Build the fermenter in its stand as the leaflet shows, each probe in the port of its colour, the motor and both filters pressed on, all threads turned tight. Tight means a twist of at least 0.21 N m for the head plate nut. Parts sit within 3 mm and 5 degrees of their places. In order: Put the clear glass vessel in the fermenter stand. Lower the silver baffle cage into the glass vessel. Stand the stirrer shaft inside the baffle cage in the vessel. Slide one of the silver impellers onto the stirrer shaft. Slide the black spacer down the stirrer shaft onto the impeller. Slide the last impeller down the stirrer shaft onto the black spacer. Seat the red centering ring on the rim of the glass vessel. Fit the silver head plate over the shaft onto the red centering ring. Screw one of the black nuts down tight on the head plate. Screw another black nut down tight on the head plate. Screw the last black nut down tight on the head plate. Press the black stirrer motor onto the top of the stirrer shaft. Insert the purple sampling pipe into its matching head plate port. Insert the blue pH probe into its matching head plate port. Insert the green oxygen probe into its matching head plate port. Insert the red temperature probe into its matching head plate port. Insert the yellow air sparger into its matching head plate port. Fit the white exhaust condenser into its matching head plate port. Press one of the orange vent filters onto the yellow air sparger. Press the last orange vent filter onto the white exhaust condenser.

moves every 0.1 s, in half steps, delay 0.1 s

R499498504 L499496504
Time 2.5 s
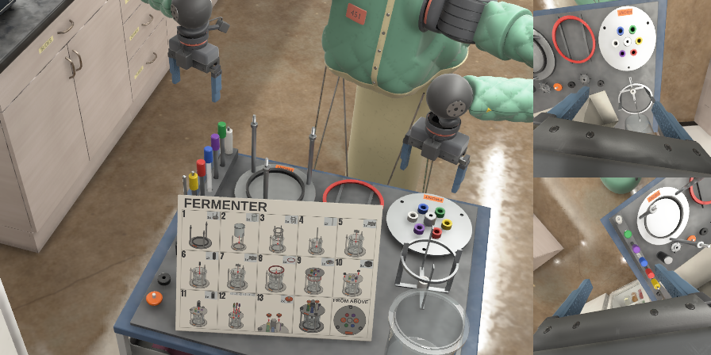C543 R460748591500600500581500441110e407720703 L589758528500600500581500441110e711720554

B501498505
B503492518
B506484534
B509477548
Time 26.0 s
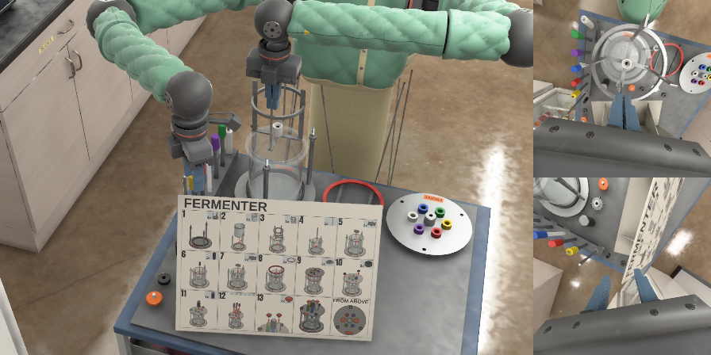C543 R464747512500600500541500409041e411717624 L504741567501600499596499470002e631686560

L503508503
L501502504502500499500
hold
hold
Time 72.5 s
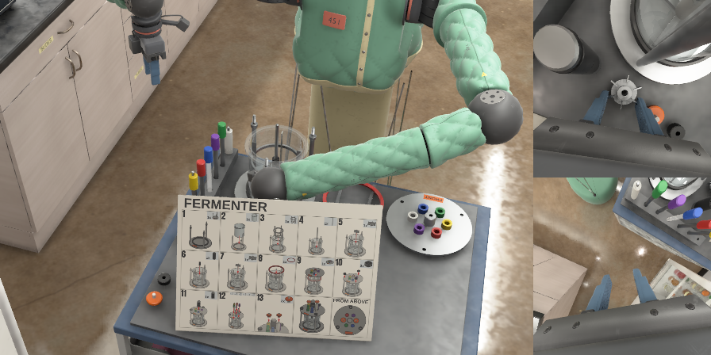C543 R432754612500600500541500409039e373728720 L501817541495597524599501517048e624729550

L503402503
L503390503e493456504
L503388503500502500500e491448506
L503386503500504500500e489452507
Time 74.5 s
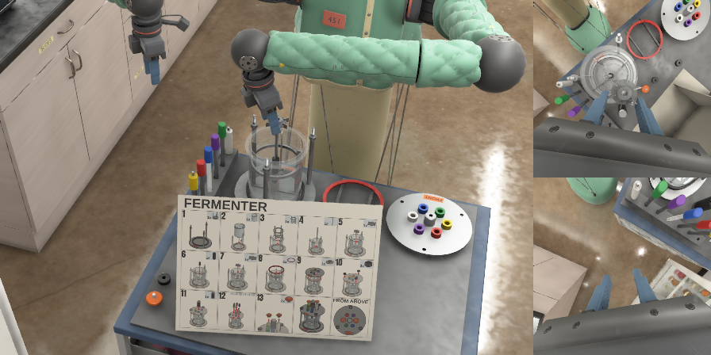C543 R432754612500600500541500409039e373728719 L504753570523597506523500403048e618698556

L504480540499560498500e479460514
L504484540500558500500e479488506
L503498536502554499500e483510498
L504522524502538499500
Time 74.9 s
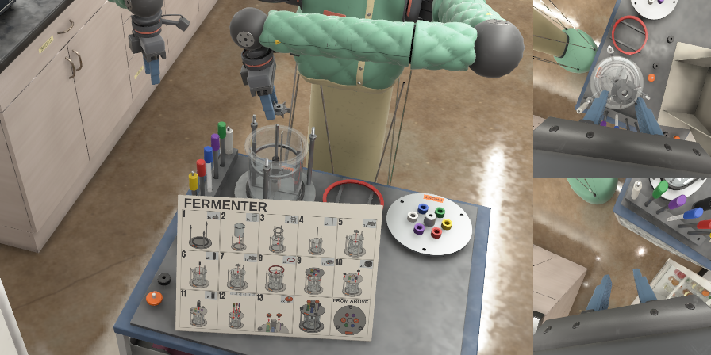C543 R432753612500600500541500409039e373728719 L505751578524597496480501402048e617692558

L504540514500520500500
L503536505
L503522503500502500500
L503510503
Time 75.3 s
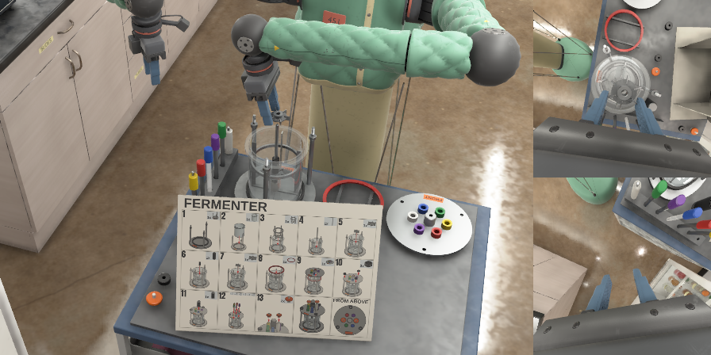C543 R432754612500600500541500409039e373728719 L505758579523597494471501404048e616696557

hold
L503498503
hold
L502498501
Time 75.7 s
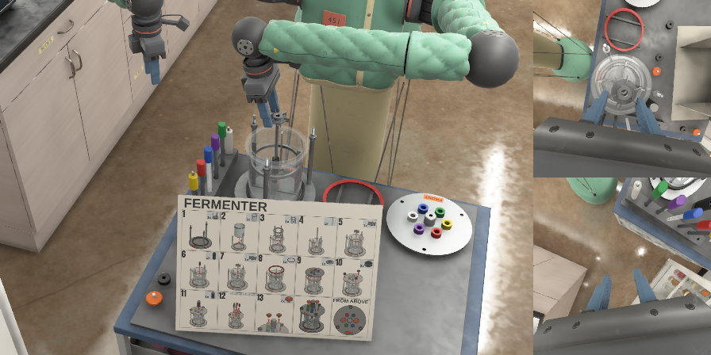C543 R432753612500600500541500409039e373728719 L505759580523597494471501404048e616697556

hold
L502498501
L502502501
L502506501
L502508501
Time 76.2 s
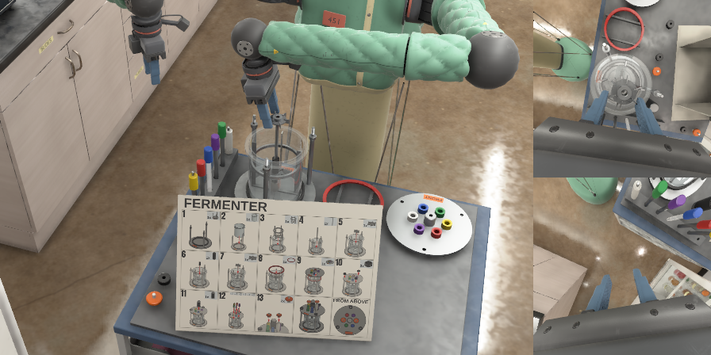C543 R432754612500600500541500409039e373728719 L505760580524597494471501404048e615697556

L502508501
L503508503
L503508503
L504506501
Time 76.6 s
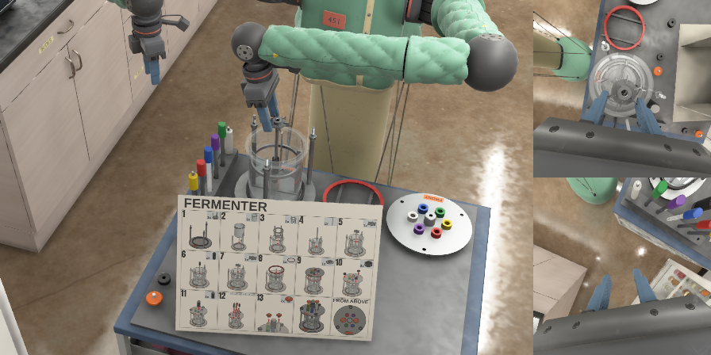C543 R432754612500600500541500409039e373728719 L505762580524597494471501404048e615699556

hold
hold
hold
L503514503
L503532503e490520494
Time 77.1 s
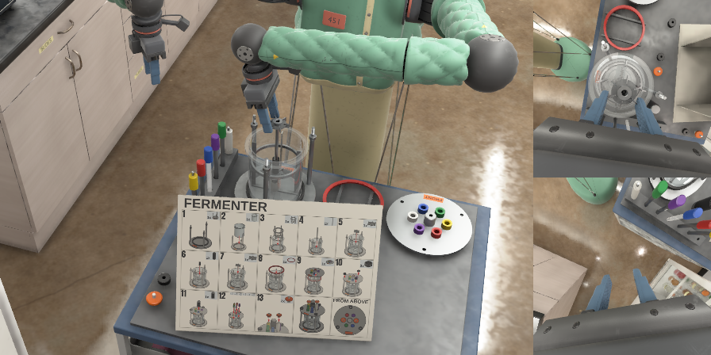C543 R432754612500600500541500409039e373728719 L505763580524597494471501404048e615699556

L505552503e490528492
L506564500
L504570501
L504570501
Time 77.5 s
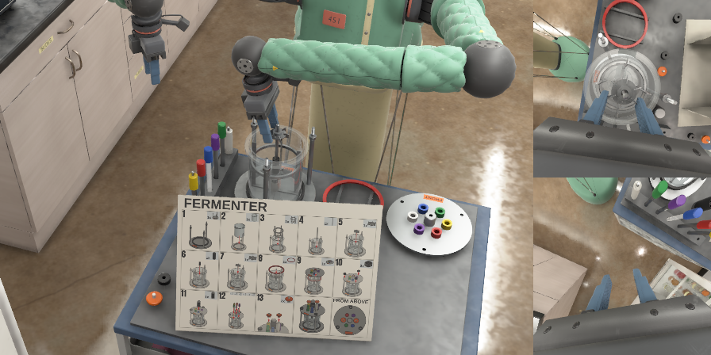C543 R432754612500600500541500409039e373728719 L505774580524597493471501404048e614706554

L504560501
L503546503
L503534503
L504522501e491514498
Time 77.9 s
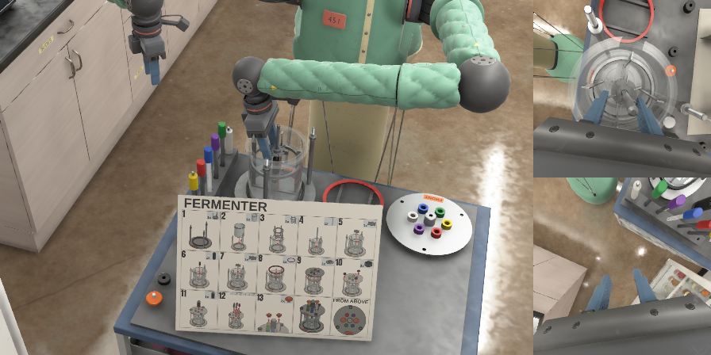C543 R432754612500600500541500409039e373728719 L505785580524597494471501404048e613711553

L504510501
hold
hold
L502500501
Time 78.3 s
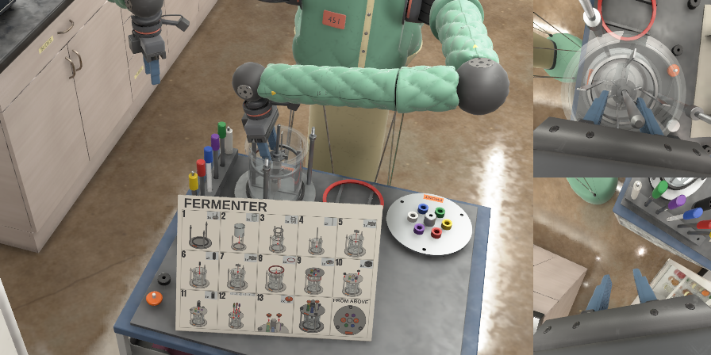C543 R432754612500600500541500409039e373728719 L505788580524597494471501404048e613712553

L502496501
hold
hold
hold
L502498501500500500510
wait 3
